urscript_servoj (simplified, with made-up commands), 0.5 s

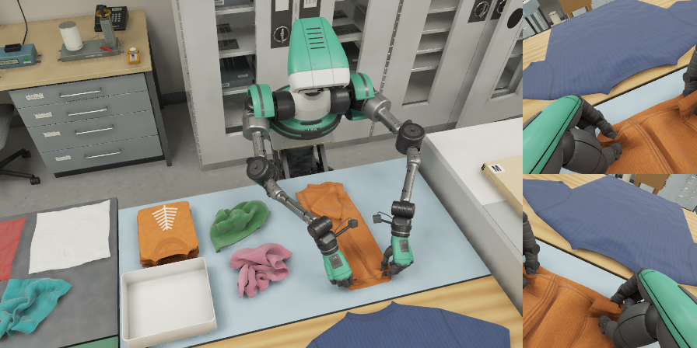R joints 88 10 -55 45 55 -57 29, 772 -41 814, -2 32 -95, 100 6 0, 0, tips 17 40 122, 16 57 124, 6 43 69, -10 40 61, -21 39 55. L joints 103 24 -94 56 79 -45 48, 767 93 815, 2 -32 -95, -100 -7 0, 0, tips 17 -38 123, 18 -54 124, 7 -44 64, -10 -40 57, -21 -41 52. Torso joints 135. Base. Camera 1453 -457 2077, -69 13 -71, 19 98 -1
right: servoj([1.5366, 0.1757, -0.9621, 0.7773, 0.9649, -0.9964, 0.5082])
right: rq_move(255)
right: set_thumb([0.017, 0.040, 0.122])
right: set_index([0.016, 0.057, 0.124])
right: set_middle([0.006, 0.043, 0.069])
right: set_ring([-0.010, 0.040, 0.061])
right: set_little([-0.021, 0.039, 0.055])
left: servoj([1.8053, 0.4172, -1.6426, 0.9799, 1.3788, -0.7852, 0.8354])
left: rq_move(255)
left: set_thumb([0.017, -0.038, 0.123])
left: set_index([0.018, -0.054, 0.124])
left: set_middle([0.007, -0.044, 0.064])
left: set_ring([-0.010, -0.040, 0.057])
left: set_little([-0.021, -0.041, 0.052])
set_torso([0.135])
set_base([0.000, 0.000, 0.0000])

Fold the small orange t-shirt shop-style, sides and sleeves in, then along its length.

right: servoj([1.5375, 0.1687, -0.9632, 0.7611, 0.9650, -0.9909, 0.5015])
right: set_thumb([0.020, 0.070, 0.107])
right: set_index([0.023, 0.025, 0.106])
right: set_middle([0.006, 0.044, 0.063])
right: set_ring([-0.011, 0.041, 0.057])
right: set_little([-0.021, 0.040, 0.052])
left: servoj([1.8005, 0.4139, -1.6436, 0.9735, 1.3793, -0.7829, 0.8315])
left: set_thumb([0.020, -0.070, 0.106])
left: set_index([0.023, -0.023, 0.105])
left: set_middle([0.007, -0.045, 0.063])
left: set_ring([-0.010, -0.043, 0.056])
set_base([0.000, 0.000, -0.0001])
